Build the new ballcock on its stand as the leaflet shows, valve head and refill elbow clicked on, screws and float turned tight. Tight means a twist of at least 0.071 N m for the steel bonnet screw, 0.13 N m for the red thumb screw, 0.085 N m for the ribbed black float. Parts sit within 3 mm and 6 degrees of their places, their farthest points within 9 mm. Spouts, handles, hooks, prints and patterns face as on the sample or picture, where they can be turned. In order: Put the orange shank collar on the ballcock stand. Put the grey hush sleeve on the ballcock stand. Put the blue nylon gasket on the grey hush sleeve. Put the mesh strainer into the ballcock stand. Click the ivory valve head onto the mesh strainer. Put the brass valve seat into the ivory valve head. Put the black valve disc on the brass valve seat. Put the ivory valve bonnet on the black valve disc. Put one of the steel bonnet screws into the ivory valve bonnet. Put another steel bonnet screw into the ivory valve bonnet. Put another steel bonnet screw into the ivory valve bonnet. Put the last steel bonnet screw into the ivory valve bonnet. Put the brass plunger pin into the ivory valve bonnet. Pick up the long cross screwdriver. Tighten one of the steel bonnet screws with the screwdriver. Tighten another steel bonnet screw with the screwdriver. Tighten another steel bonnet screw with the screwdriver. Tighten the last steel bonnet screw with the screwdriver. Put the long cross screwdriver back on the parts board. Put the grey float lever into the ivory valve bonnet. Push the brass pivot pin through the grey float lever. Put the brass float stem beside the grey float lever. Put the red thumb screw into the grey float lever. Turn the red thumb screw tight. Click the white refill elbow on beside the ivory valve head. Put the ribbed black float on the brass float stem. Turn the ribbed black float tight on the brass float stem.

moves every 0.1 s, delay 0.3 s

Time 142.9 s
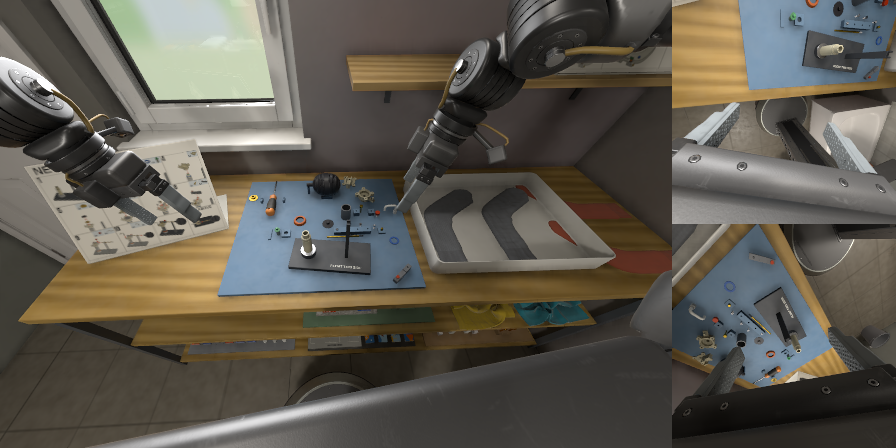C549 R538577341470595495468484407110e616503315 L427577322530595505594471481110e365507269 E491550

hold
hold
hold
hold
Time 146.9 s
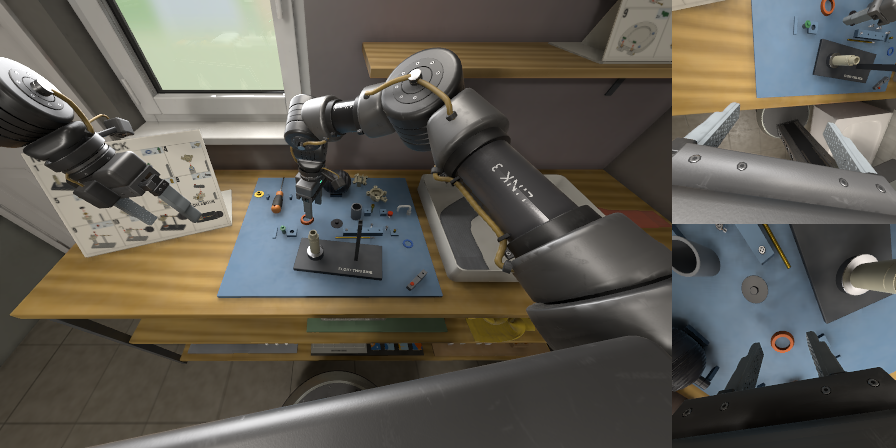C549 R483625375497600499465497406057e531533336 L427577322530595505594471481110e365507270 E491550

Re498502499
hold
hold
hold
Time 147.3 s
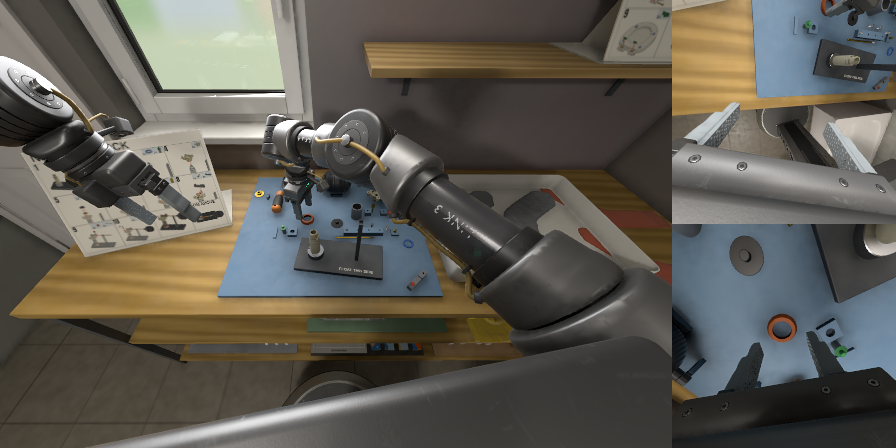C549 R476630379500600499466499406057e515546329 L427577322530595505594471481110e365507271 E491550

hold
hold
hold
hold
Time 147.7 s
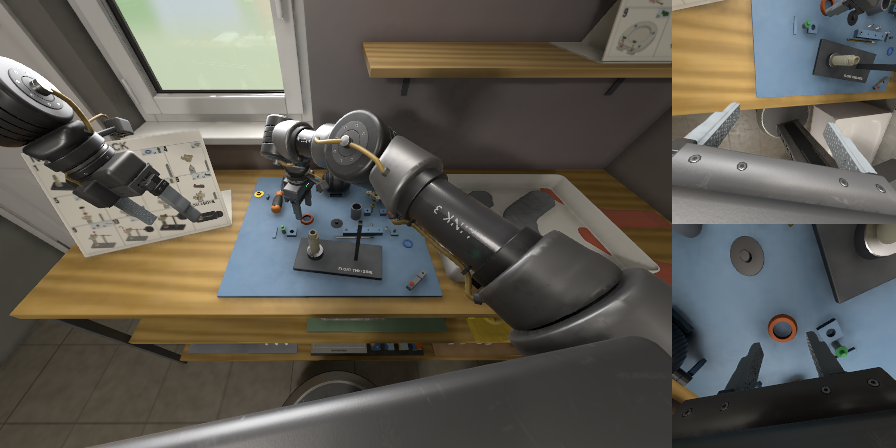C549 R476630379500600499465499406057e515546329 L427577322530595505594471481110e365507270 E491550

R503507499501500500500
R506515498
R506518498
R503517500
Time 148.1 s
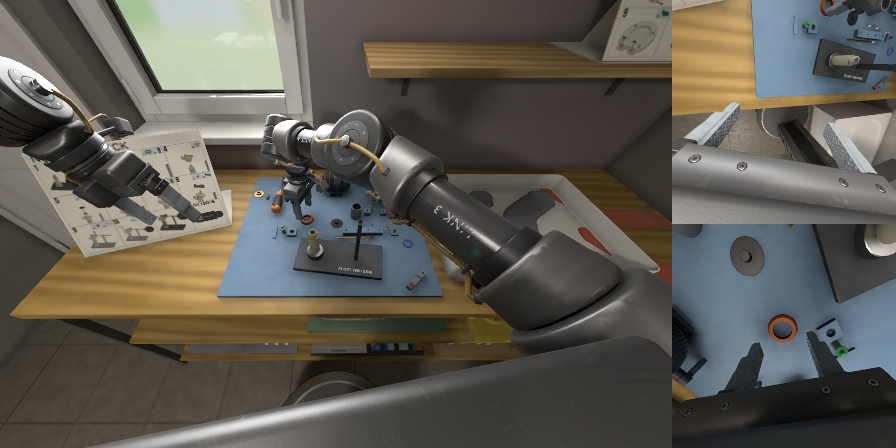C549 R476630379500600499465500406057e515546329 L427577322530595505594471481110e365507271 E491550

R500513500
R500509499
R500504500
hold
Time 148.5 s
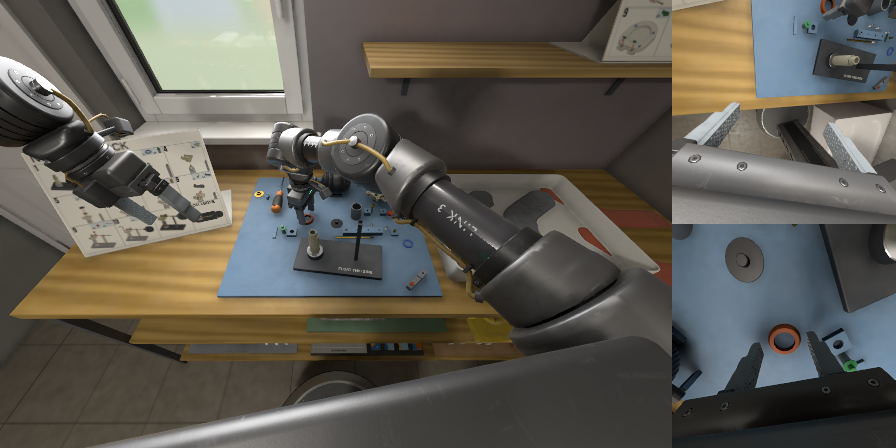C549 R478637379500600500465500406057e516550330 L427577322530595505594471481110e365507270 E491550

hold
hold
hold
R500500500500500500496
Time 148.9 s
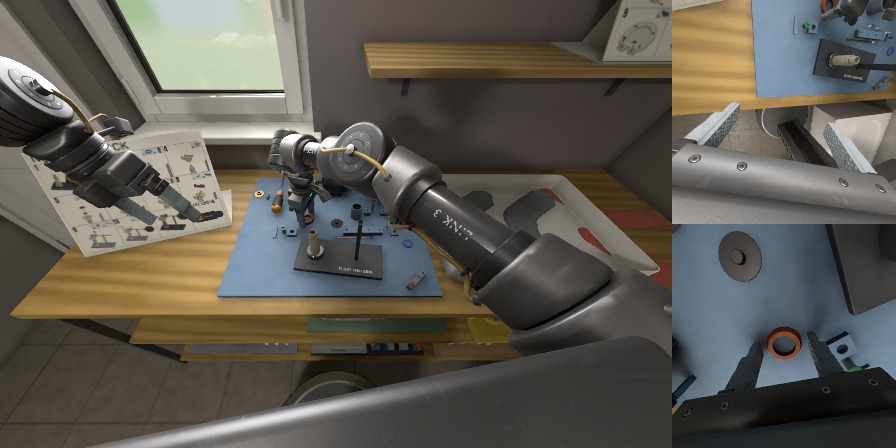C549 R478639379500600500465500406057e516551330 L427577322530595505594471481110e365507271 E491550

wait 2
R501500500500500500496
hold
R500500500500501500496
hold
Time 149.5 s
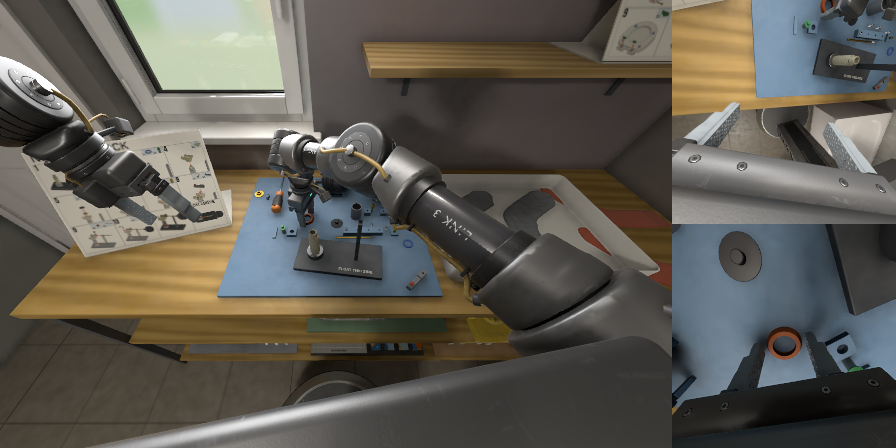C549 R478639379500600500465500406053e516551330 L427577322530595505594471481110e365507271 E491550

R500500499500500500496
hold
R501499500500500500496
hold
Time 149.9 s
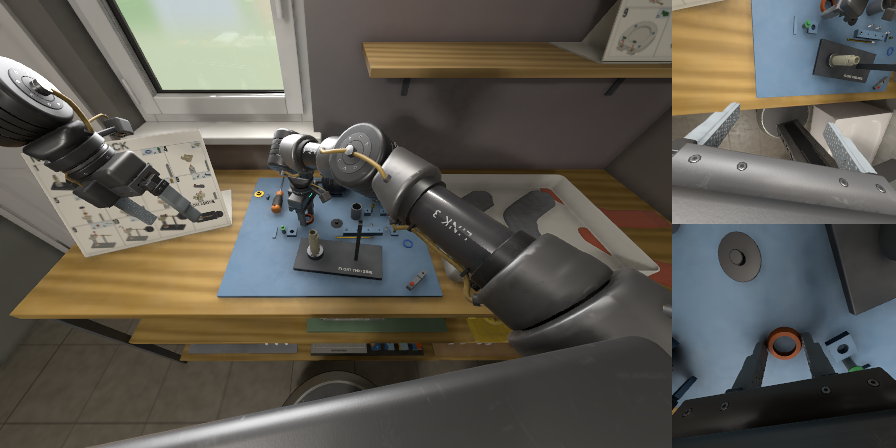C549 R478639379500600500465500406042e516551330 L427577322530595505594471481110e365507271 E491550

R500500500500500500496
hold
hold
hold
R500489500
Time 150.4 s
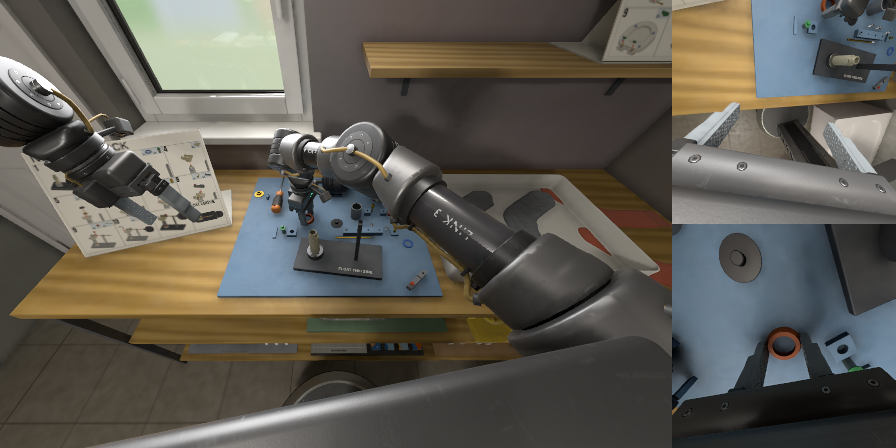C549 R478639379500600500465500406042e517551330 L427577322530595505594471481110e365507271 E491550

R501477498
R503467492
R505463483500501500500
R507458474
